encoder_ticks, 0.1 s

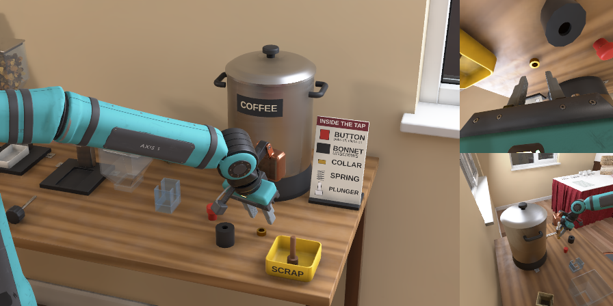R joints 61 -10 124 20 44 -42, 373 -456 852, 40 -23 -89, 51 86 0, 37. Base. Camera -1035 -530 1731, 89 9 -46, 9 -100 -2
2742,1934,3460,2275,2544,1567,37,0,0,2048

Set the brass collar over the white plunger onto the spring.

2741,1936,3465,2277,2537,1565,37,0,0,2048
